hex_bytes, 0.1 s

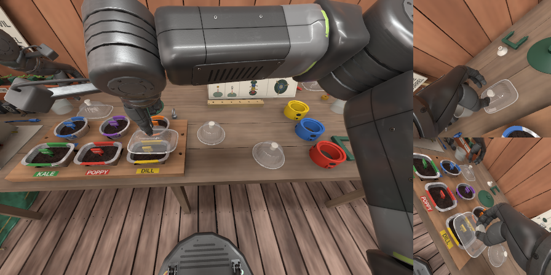R -145 252 237, 1 100 0, -52 1 86, 9, tips 15 33 124, 24 57 125, 6 58 125, -10 43 56, -22 41 51. L -474 302 460, 0 100 0, 3 0 -100, 31, tips 15 -24 124, 24 -70 125, 6 -70 126, -10 -40 66, -21 -39 59. Base. Camera 394, 1 77 63, 100 -1 0

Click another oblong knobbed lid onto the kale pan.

82C80C819800800800FFF800800800800800800800800800800800800800800800800800800800800800ABB800800800800800800800800800800800800800800800800800800
